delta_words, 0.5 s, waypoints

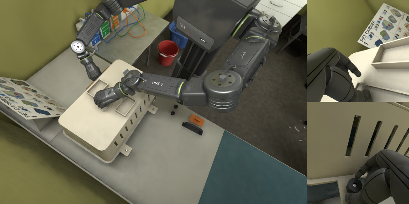R -201 750 511, 38 92 4, 33 -9 -94, 18, tips 12 18 105, 13 61 105, 6 36 62, -8 34 55, -18 33 49. L -147 605 287, -30 95 -8, 91 31 28, 16, tips 13 -20 104, 13 -60 105, 6 -37 62, -8 -34 56, -18 -33 50. Base. Camera 903, 11 89 45, 99 -12 0

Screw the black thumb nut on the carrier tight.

R left 1 down 1 near 1 tipaway 0 close 18t500506500i500492500m500501499r500500500l500500500 L down 10 near 1 tipaway 0 open 19t499519501i500500500m500500500r500500500l500500500 B500500500
